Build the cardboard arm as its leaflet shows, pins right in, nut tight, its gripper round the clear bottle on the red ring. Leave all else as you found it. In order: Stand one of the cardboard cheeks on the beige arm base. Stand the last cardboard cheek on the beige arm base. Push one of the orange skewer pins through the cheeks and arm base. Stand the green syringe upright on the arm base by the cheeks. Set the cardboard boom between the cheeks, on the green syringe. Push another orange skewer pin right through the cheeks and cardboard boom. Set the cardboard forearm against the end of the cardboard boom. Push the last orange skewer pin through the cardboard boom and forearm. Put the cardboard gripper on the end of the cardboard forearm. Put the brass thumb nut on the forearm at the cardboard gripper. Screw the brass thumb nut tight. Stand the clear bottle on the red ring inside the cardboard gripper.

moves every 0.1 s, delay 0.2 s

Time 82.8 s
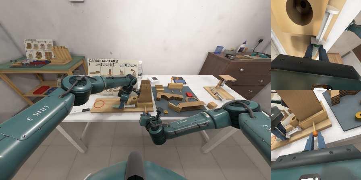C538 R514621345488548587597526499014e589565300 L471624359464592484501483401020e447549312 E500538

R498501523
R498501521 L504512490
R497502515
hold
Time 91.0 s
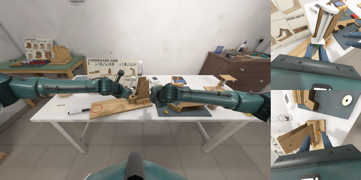C538 R524600357487573567529567432037e602552295 L490592364542562567580510441020e398542300 E500538

L501502522508492491500
L501510510
L500509503501499499500
hold
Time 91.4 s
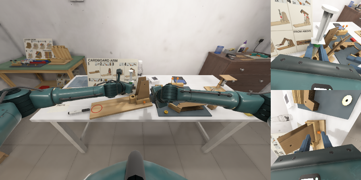C538 R524600357487573567529567432037e602553295 L492589377541541581589500455020e402555300 E500538

hold
hold
hold
hold
hold
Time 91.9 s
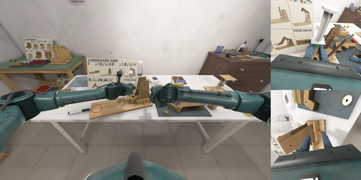C538 R524600357487573567529567432037e602553295 L492591378541540582590500456020e403558300 E500538

hold
hold
R500500499
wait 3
L503502496500499500500
L506504491
L506505490500499500500
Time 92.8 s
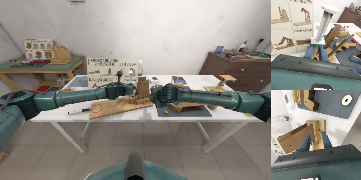C538 R524600357487573567529567432037e602553295 L492591378541540582590500456020e403558300 E500538

L505507492500499500500
L503509496
L501509499
L499509500e501502500
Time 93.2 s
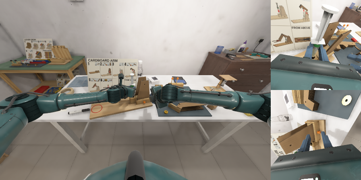C538 R524600357487573567529567432037e602553295 L495594374539540583590500457020e404560300 E500538

L500509500
L500508500
L500508500
hold
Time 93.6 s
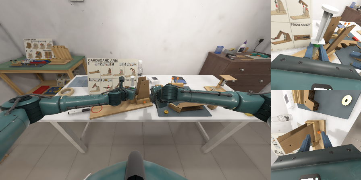C538 R524600357487573567529567432037e602553295 L495598374539540583590500457020e404562300 E500538

L500503499499500500500
hold
hold
L500505499
L500510499
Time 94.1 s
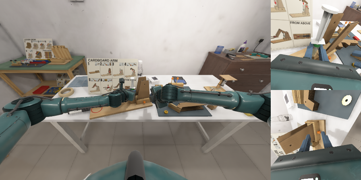C538 R524600357487573567529567432037e602553295 L495600374539540583590500457020e405563300 E500538

L500513499
L500514499
L500513499
L500510499
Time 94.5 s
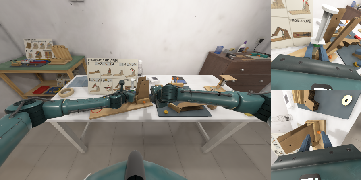C538 R524600357487573567529567432037e602553295 L495603374539540583590500457020e405566299 E500538

hold
hold
hold
L500500499499500500514
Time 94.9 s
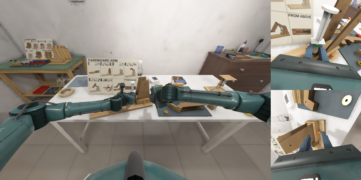C538 R524600357487573567529567432037e602553295 L495607374539540583590499457020e406569299 E500538

hold
hold
hold
R500499500499502501500 L498500496
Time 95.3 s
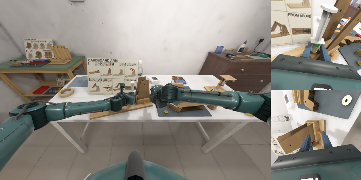C538 R524600357487573567529567432037e602553295 L495607374539541582590499457034e406568299 E500538

R500497500497505504500 L494500488e492499496
R500495499495509507500 L491499478499501502500e486495494
R500493499492512510500 L491498469498505505500e481488493
R500491499490515514500 L495497465495510510503
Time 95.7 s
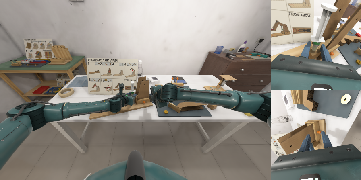C538 R524599357487574566525567430037e602552295 L494607371539541582590499457034e404568298 E500538

R500490499489518516500 L502497469491514514500
R500490499489519516500 L507497471489517517500
R499490499489519516500 L507496472489518518500
R499489499488519516500 L507496471489519519505e509452511
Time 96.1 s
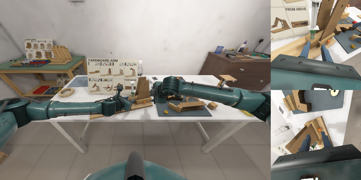C538 R524596356485580558495557418037e601553296 L492606357543553573583508445037e397559297 E500538

R499489499488519516500e500499500 L507496471488519519500e515451510
R499489499488518516500e502499499 L506495472488518518500e517456508
R499489499488519516500 L505495471488518518500
R499489499489518515500 L504495471489518519505
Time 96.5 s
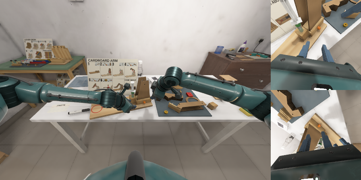C538 R524591356480586548458536417037e601553296 L494605345542575551561518423042e401540301 E500538

R499490500491516514500 L504495471489519519500
R499492500493512511500 L504494471488519518503
R499495500495508508500 L504493471488518518500
R499497500497505505500 L503494473490517517500
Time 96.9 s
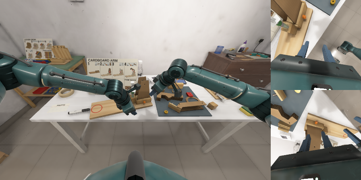C538 R523586355471587540431510428037e602553295 L495603332529592527533517407047e410526304 E500538

L502495476491516515500
R500500500 L501495482492512512500
L501496487494508509500
L500498493497505506505
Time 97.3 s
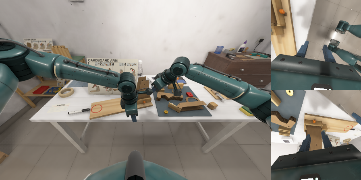C538 R523584355467586538425500434037e602554295 L496600320509599507504507400050e420521306 E500538

hold
hold
L500500500500500500497
hold
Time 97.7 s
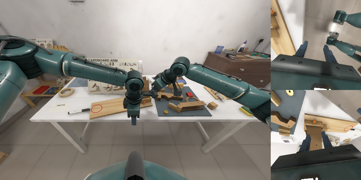C538 R523584355467586538425500434037e602554294 L496599317499600501495501400055e425520307 E500538

hold
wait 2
B503498499
B510493495
B521486490
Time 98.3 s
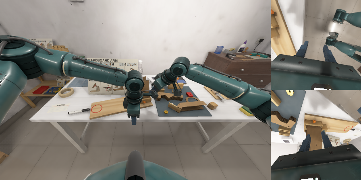C538 R523584355467586538425500434037e602554294 L496599317499600501495501400052e425520307 E500538

R501501501499500500500 L501501501 B531480486
B539474482
B546469478
B550467476
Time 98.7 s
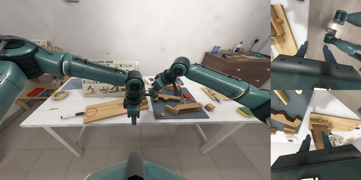C538 R523584355467587538425500434037e602554295 L496599317500600501495501400052e425520307 E500538

R501501501 B551466476
B549467477
B546469478
B540473481
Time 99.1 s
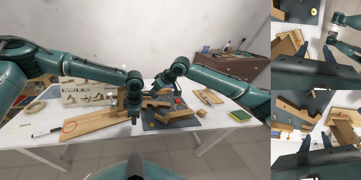C538 R523585355467587537425500434037e602553294 L496599316499600501495501400052e425520307 E500538

B532478485
B523485489
B513492494
hold
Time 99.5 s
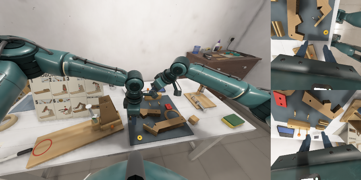C538 R523585355467587537425500434037e602553294 L496599316499600501495501400052e425520307 E500538

hold
hold
hold
hold
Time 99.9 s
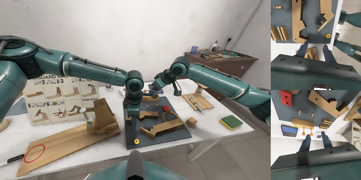C538 R523584355467587537425500434037e602554295 L496599317499600501495501400052e425520307 E500538

hold
R500500507 L500502507
R501500515 L501506515
R502499523 L501510523
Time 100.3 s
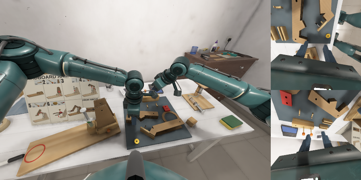C538 R523584355467587537425500434037e602554295 L496599317499600501495501400052e425520307 E500538

R502499529 L501511529
R502499536 L502513536
R502500539501501500500 L502516540e512515505
R502504534 L501518534e512514504
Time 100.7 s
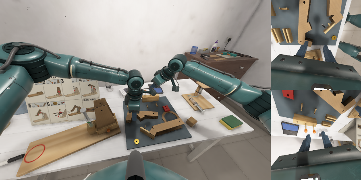C538 R524584365467587537425500434037e598553298 L497602326499600501495501400052e427525309 E500538

R502509526 L501518525e510513503
R501512514 L501517514
R500512504 L501514505
R500507500 L500508500
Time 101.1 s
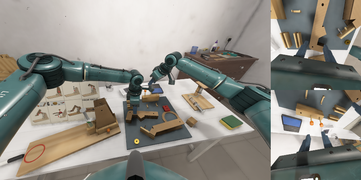C538 R525586379467587537425500434037e590553303 L498610341499600501495501400052e432531311 E500538

hold
hold
hold
hold
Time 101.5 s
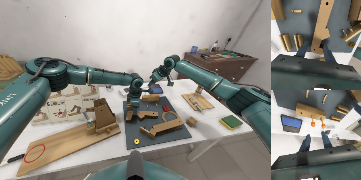C538 R525589380467587538425500434037e590555303 L498614342499600501495501400052e433534311 E500538

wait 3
R499500499
hold
R500500500
hold
R500501500 L500501500
R501506500 L500507501
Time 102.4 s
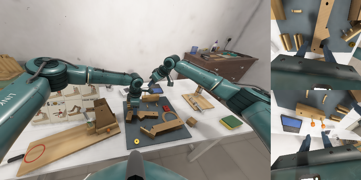C538 R524589380467587538424500434037e590555303 L498614342499600501495501400052e433534311 E500538

R502513500 L499514501
R502519501 L499519500
R501521500 L499521500
R500518500 L499519500
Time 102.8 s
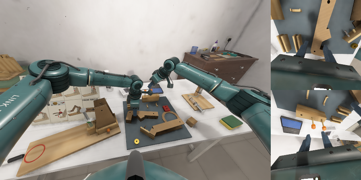C538 R525593380467587538425500434037e590556302 L497618342500600501495501400052e434536311 E500538

R500514500 L500514500
R500507500 L500507500
hold
L500500500
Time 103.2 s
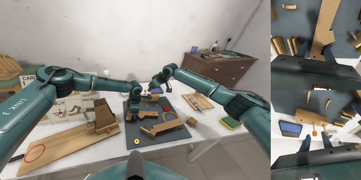C538 R525600380467587538425500434037e590560301 L497625342499600501495501400052e434541311 E500538

R500499500500500500463 L500500500500501499460
L500500500500501499460
L500500500500500500460
R500500500 L501500500500499500462
hold
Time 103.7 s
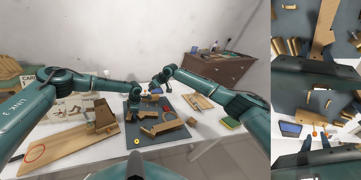C538 R525600380467587538425500434027e590560301 L497625342500600501494501400038e434541311 E500538

hold
hold
hold
R500492500 L500491500
R500483500e502489502 L499480500501501500500e497485500
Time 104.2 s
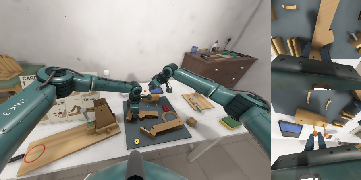C538 R525600380467587538425500434014e590560301 L497625342500600501495501400031e434541311 E500538

R500477500 L498468502503501501500e496476498
R500476500 L495461505506501503500e496472497
R500475500 L490455512514502506500e494465494
R500475499501499499500 L485453518521504509500e494460491
